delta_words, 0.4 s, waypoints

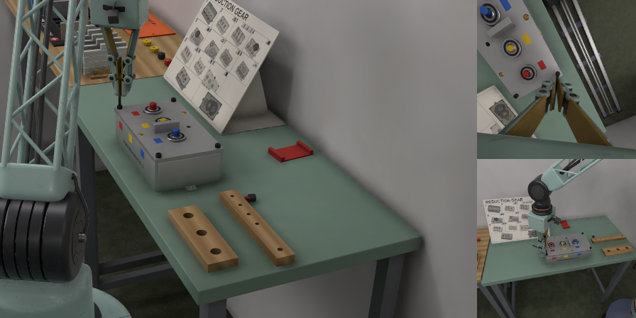R -249 730 1762, 1 100 3, -98 0 20, 4. Base. Camera 869, 2 46 89, 100 -5 0

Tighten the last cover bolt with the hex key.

R left 2 up 6 away 2 tipaway 1 ccw 4 close 4 B500500500
